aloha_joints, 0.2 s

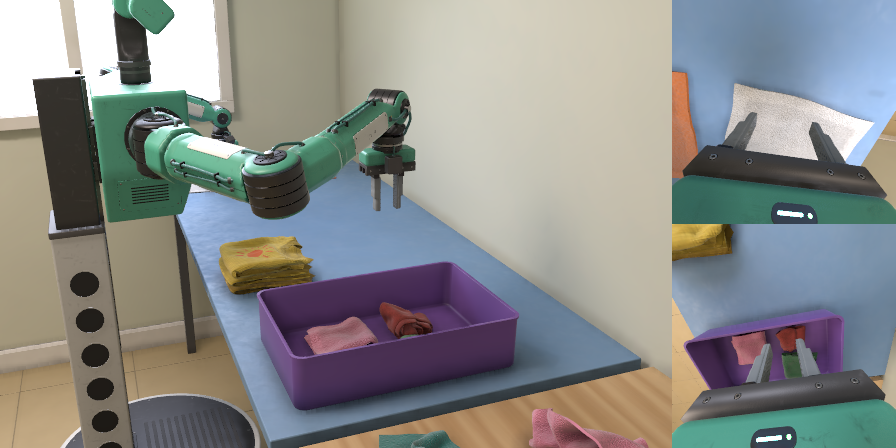R joints 90 71 -78 109 94 -101 -51, 517 -408 262, 0 0 -100, 100 -1 0, 35. L joints 77 100 -100 96 90 -67 -95, 364 694 52, 0 -1 -100, -100 0 0, 78. Torso joints 634. Base. Camera -58 -1732 740, 31 89 -34, 94 -33 -2
[1.347, 1.744, -1.737, 1.670, 1.577, -1.177, -1.653, 0.71, 1.569, 1.236, -1.363, 1.909, 1.639, -1.764, -0.882, 0.32, 0.634, 0.000, 0.000, 0.000]

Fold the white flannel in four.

[1.341, 1.740, -1.743, 1.665, 1.578, -1.166, -1.654, 0.71, 1.554, 1.129, -1.360, 1.885, 1.626, -1.755, -0.800, 0.32, 0.634, 0.000, 0.000, 0.000]
